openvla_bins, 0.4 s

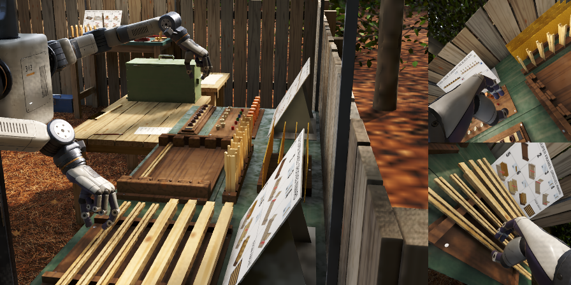R -275 188 1233, -4 100 6, 98 5 -17, 28, tips 15 25 124, 24 68 125, 6 68 125, -10 40 66, -21 39 60. L -63 -253 1975, 0 95 31, -99 -5 16, 29, tips 15 -25 124, 24 -69 125, 6 -69 125, -10 -40 66, -21 -39 60. Base. Camera 603, 0 -95 -30

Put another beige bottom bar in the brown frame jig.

125 135 113 126 128 129 73 128 128 128 128 128 128 128 128 128 128 128 128 128 128 128 128 128 128 128 128 128 77 128 128 128 128 128 128 128 128 128 128 128 128 128 128 128 128 128 128
